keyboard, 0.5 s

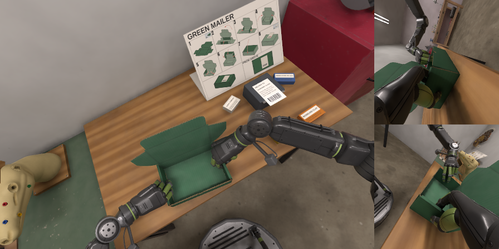R 15 685 184, -10 99 -4, -92 -11 -38, 3, tips 17 37 123, 24 56 126, 10 55 126, -10 43 56, -22 42 51. L -198 692 105, 16 76 63, -93 34 -18, 4, tips 14 -39 122, 23 -58 124, 1 -58 124, -10 -43 56, -22 -41 51. Base. Camera 729, -15 88 46, 99 17 0

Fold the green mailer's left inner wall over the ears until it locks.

R> s1 x3 L> f4 k3 q5 j8 x4 thumb -1 6 4 index 1 -3 2 middle 1 -5 3
